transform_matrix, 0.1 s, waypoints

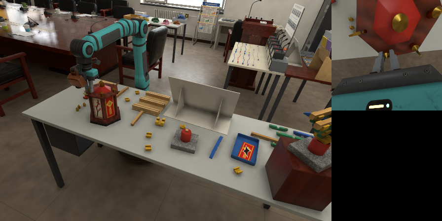R 637 -205 997, 0 0 -100, 21 98 0, 17. Camera 1557 223 1518, -83 0 -56, -5 100 7
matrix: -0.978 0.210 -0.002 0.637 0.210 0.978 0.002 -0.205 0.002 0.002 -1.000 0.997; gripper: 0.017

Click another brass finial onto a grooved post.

matrix: -0.981 0.196 -0.001 0.637 0.196 0.981 -0.003 -0.205 0.000 -0.003 -1.000 0.983; gripper: 0.000
